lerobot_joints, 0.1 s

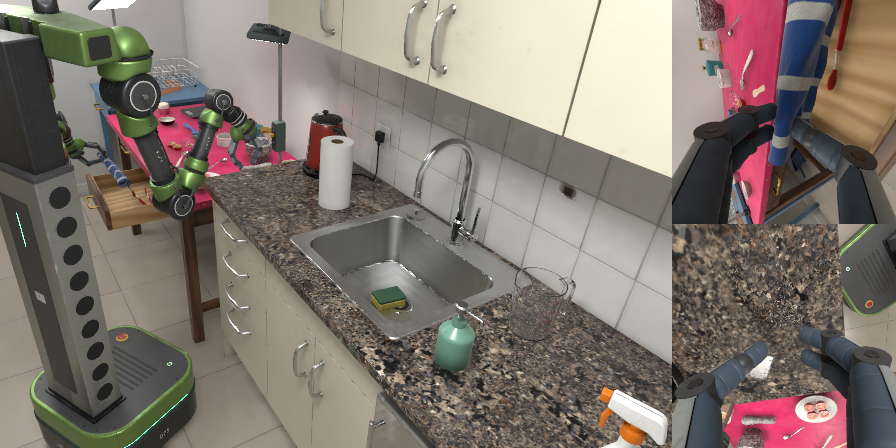R joints 7 9 141 -20 -109 -164, 450 -301 1044, 5 -1 -100, -81 59 -5, 29, tips 0 -24 145, 12 22 146, -12 22 146. L joints 54 4 101 17 -101 -72, 457 496 854, 78 -31 -55, -51 20 -84, 8, tips 0 11 144, 12 -14 148, -12 -15 148. Torso joints 609. Base. Camera -852 -1396 1774, 76 42 -50, 51 -86 5
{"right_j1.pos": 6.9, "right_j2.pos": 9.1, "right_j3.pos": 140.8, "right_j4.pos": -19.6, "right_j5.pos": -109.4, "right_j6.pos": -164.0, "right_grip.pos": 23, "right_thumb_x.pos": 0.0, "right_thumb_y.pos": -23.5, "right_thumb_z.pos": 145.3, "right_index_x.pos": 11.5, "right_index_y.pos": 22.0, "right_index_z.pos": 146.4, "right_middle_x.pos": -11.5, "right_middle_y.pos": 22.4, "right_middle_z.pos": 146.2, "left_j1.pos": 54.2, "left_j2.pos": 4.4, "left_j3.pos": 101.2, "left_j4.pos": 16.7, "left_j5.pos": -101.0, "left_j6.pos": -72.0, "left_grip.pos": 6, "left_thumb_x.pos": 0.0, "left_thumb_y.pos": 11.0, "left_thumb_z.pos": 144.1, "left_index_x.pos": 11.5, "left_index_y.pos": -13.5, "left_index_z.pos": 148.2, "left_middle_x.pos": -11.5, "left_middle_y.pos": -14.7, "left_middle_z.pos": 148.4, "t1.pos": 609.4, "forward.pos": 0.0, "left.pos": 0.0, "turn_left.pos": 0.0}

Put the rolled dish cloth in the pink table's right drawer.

{"right_j1.pos": 6.9, "right_j2.pos": 9.1, "right_j3.pos": 140.7, "right_j4.pos": -19.6, "right_j5.pos": -109.4, "right_j6.pos": -164.0, "right_grip.pos": 23, "right_thumb_x.pos": 0.0, "right_thumb_y.pos": -24.0, "right_thumb_z.pos": 145.4, "right_index_x.pos": 11.5, "right_index_y.pos": 22.6, "right_index_z.pos": 146.3, "right_middle_x.pos": -11.5, "right_middle_y.pos": 22.5, "right_middle_z.pos": 146.4, "left_j1.pos": 53.8, "left_j2.pos": 7.9, "left_j3.pos": 94.9, "left_j4.pos": 7.8, "left_j5.pos": -100.6, "left_j6.pos": -73.3, "left_grip.pos": 0, "left_thumb_x.pos": 0.0, "left_thumb_y.pos": -3.6, "left_thumb_z.pos": 137.6, "left_index_x.pos": 11.5, "left_index_y.pos": 2.6, "left_index_z.pos": 141.1, "left_middle_x.pos": -11.5, "left_middle_y.pos": 1.4, "left_middle_z.pos": 141.0, "t1.pos": 609.4, "forward.pos": 0.0, "left.pos": 0.0, "turn_left.pos": 0.0}
